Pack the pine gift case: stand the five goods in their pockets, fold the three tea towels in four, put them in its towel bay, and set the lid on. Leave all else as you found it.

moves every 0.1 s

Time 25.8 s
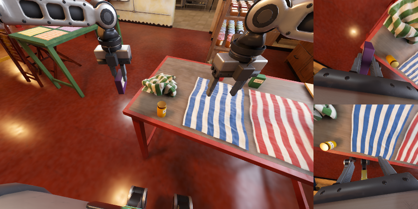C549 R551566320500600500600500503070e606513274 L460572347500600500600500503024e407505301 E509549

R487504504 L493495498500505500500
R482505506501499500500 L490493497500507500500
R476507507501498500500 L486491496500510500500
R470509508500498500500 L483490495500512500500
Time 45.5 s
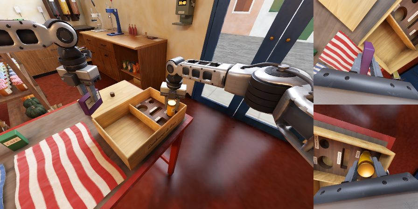C540 R516597359500600503597500477041e560532301 L435567336500600500598500478024e390508280 E503540

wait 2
R500500500
R500501500
R500504500
R500506500
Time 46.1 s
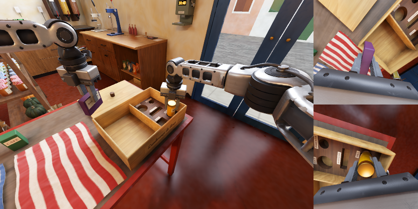C540 R516598359500600503597500477041e560533301 L435567336500600500598500478024e390508280 E503540

R500507500
R500507500
R500508500
R500508500
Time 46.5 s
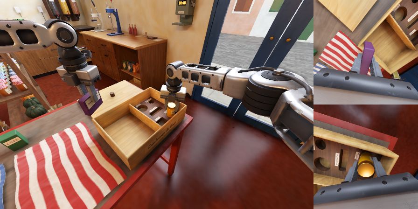C540 R516602360500600503597500477041e559535301 L435567336500600500598500478024e390508280 E503540

R500507500
R500506499
R500504499
R500502500
